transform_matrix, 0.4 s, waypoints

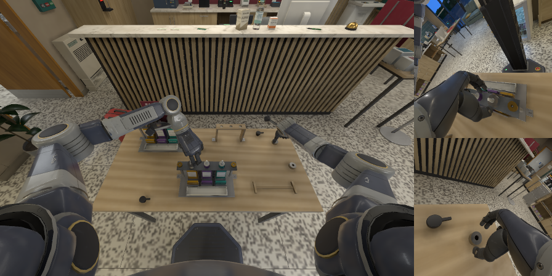R 632 -433 44, 0 1 -100, 71 -71 0, 54, tips 15 12 124, 24 81 125, 6 81 125, -10 40 66, -21 39 59. L 406 71 196, 0 0 -100, 76 65 0, 42, tips 16 -18 124, 24 -75 126, 6 -75 125, -10 -41 62, -21 -40 56. Base. Head 0 52. Camera 110 -1 720, 61 0 -79, 0 -100 0
right matrix: 0.706 0.708 0.003 0.632 0.708 -0.706 0.007 -0.433 0.007 -0.002 -1.000 0.044; gripper: 0.054; thumb: 0.015 0.012 0.124; index: 0.024 0.081 0.125; middle: 0.006 0.081 0.125; ring: -0.010 0.040 0.066; little: -0.021 0.039 0.059
left matrix: -0.646 0.763 0.002 0.406 0.763 0.646 -0.002 0.071 -0.002 0.000 -1.000 0.196; gripper: 0.042; thumb: 0.016 -0.018 0.124; index: 0.024 -0.075 0.126; middle: 0.006 -0.075 0.125; ring: -0.010 -0.041 0.062; little: -0.021 -0.040 0.056
base: 0.000 0.000 0.000
head: 0.001 0.907

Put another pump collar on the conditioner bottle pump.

right ring: -0.010 0.040 0.065; little: -0.022 0.039 0.059
left matrix: -0.647 0.762 0.000 0.406 0.762 0.647 -0.001 0.071 -0.001 -0.001 -1.000 0.208; gripper: 0.041; index: 0.024 -0.074 0.126; middle: 0.006 -0.075 0.126; ring: -0.010 -0.042 0.065; little: -0.021 -0.039 0.059
